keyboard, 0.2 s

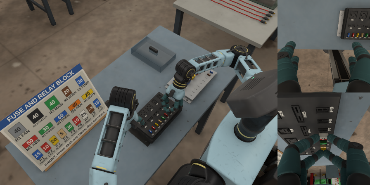R 129 932 559, -27 89 -36, 75 -4 -66, 13, tips 19 -15 130, 19 14 130, -19 5 127, -19 -6 127. L -56 773 366, 0 100 0, 66 0 75, 112, tips 19 66 131, 19 -66 131, -19 -66 131, -19 66 131. Base. Camera 1026, -1 82 58, 100 2 0

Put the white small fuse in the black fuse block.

R> a2 f3 s2 x13
